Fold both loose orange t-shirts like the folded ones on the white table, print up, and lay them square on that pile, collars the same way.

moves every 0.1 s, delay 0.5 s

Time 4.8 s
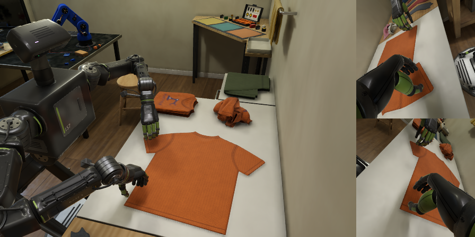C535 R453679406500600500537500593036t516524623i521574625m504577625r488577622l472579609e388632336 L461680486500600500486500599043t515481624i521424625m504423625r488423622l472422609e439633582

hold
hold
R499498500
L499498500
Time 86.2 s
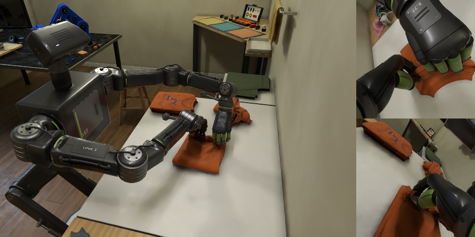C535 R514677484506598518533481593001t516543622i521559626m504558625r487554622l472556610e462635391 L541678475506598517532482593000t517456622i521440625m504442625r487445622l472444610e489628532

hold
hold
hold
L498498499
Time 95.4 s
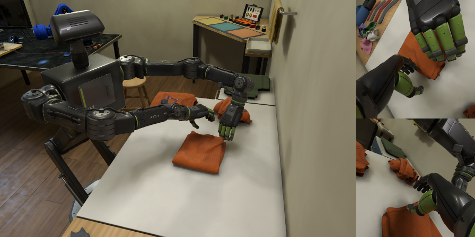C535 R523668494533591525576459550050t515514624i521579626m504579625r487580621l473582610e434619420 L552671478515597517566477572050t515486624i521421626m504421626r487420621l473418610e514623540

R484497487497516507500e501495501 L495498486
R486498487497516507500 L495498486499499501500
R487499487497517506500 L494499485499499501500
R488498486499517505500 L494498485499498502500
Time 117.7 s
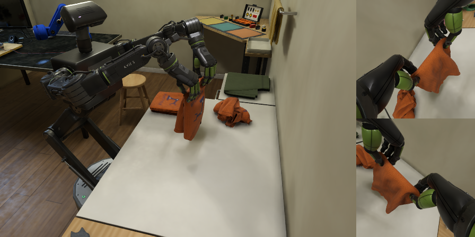C535 R506616471499600509599502488001t522543621i521562626m504557625r488553622l472555610e415598447 L522617501492600495434498575003t516457622i520438626m504440626r487446622l472446610e489592591

B468529526
B475523521
B482517515
B489511509
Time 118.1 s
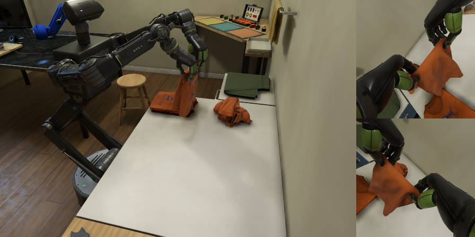C535 R504616518498600509600502501001t522543621i521562626m504557624r488553622l472555610e418598485 L516617550492600494425498566003t515457622i520438626m504440626r487446622l472446610e470593638

hold
hold
hold
hold
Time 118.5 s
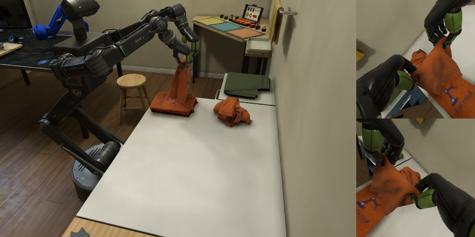C535 R501616543497600509600502508001t522543621i521562626m504557624r488553622l472555610e417598502 L510617576493600493420498560003t515457622i520438626m504440626r487446622l472446610e459593658

hold
hold
hold
hold
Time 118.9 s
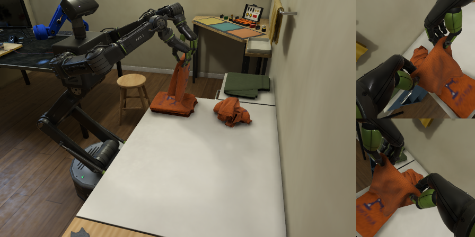C535 R500616546497600509600502509001t522543621i521562626m504557624r488553622l472555610e417598504 L509617579493600493419498559003t515457622i520438626m504440626r487446622l472446610e458593660

hold
hold
hold
hold
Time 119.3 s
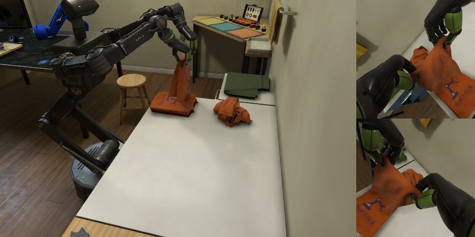C535 R500616546497600509600502509001t522543621i521562626m504557624r488553622l472555610e417598503 L509617579493600494419498559003t515457622i520438626m504440626r487446622l472446610e458593660

hold
hold
hold
hold
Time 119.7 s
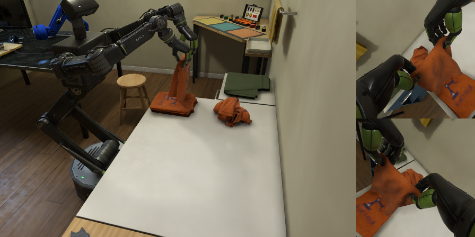C535 R500616546497600509600502509001t522543621i521562626m504557624r488553622l472555610e417598504 L509617579493600494419498559003t515457622i520438626m504440626r487446622l472446610e458593660

hold
hold
hold
hold
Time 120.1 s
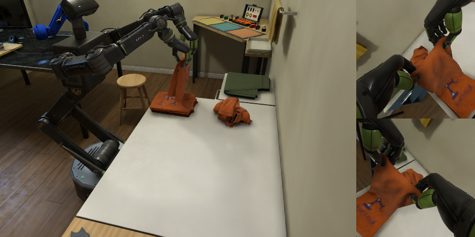C535 R500616546497600509600502509001t522543621i521562626m504557624r488553622l472555610e417598504 L509617579493600494419498559003t515457622i520438626m504440626r487446622l472446610e458593660

hold
hold
hold
R502499500500500499500 L502498500500500499500
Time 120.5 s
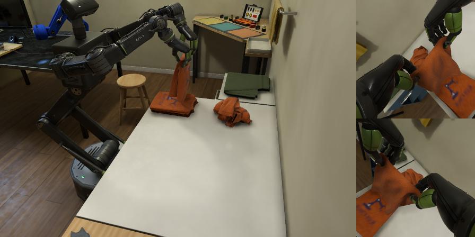C535 R500616546497600509600502509001t522543621i521562626m504557624r488553622l472555610e417598504 L509617579493600494419498559003t515457622i520438626m504440626r487446622l472446610e458593660

R505499499 L505498499500500498500
R509499497499500498500 L509499498499499497500
R512499497498499496500 L512500498499499496500
R514500497498499495500 L514501498499499496500
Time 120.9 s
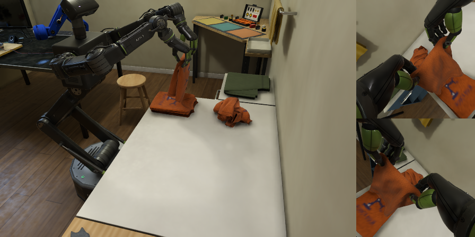C535 R500616546497600509600502509001t522543621i521562626m504557624r488553622l472555610e417598504 L509617579493600494419498559003t515457622i520438626m504440626r487446622l472446610e458593660

R516501496499499494500 L515501497499499495500
R516501496499500494500t497521490 L515501497498499494500
R515502496498500494500 L515501497498500493500
R514502497498500494500 L515502498498500493500
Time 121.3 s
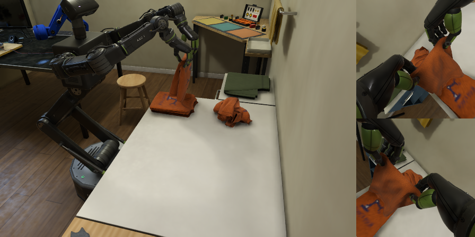C535 R503616545499600509600500509001t522543621i521562626m504557624r488553622l472555610e418598505 L512617578495600493419500559003t515457622i520438626m504440626r487446622l472446610e459593659

R514503497498500493500m501493497 L514503497499499494500
R514504497498500493500 L514504497499499493500
R513506496498500493500 L513505497498500493500
R513508497498500492500 L513508498498500493500t503478489
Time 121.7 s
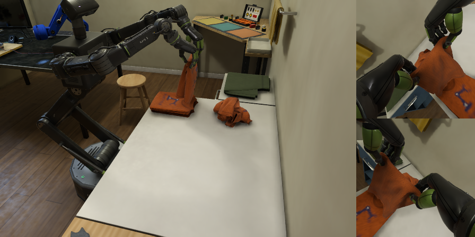C535 R510617544506600507599493510001t522544621i521562626m504557624r488553622l472555610e419599507 L519618576502600491419507558003t515457622i520438626m504440626r487446622l472446610e459594657

R512509497498500492500t496521490 L513510498498500492500
R511509497498500493500 L511509498498500492500e502506502
R509509498499500493500 L510508499498500493500e501505502
R507506499499500494500i499479492m500492497l500499500 L507506499498500495500
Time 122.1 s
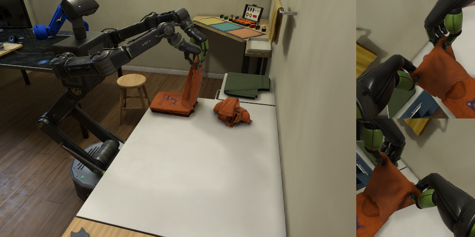C535 R517619542515599504598484510001t523544621i521562626m505557625r488553622l472555610e421601508 L526619575512599489420516558003t515457622i520438626m504440626r487446622l472446610e460597656

R504505499499500496500 L504505500499500496500m501511495
Ri499478492r500499500 L502502500
R499500500m500492496 L500500501
Rt497521489
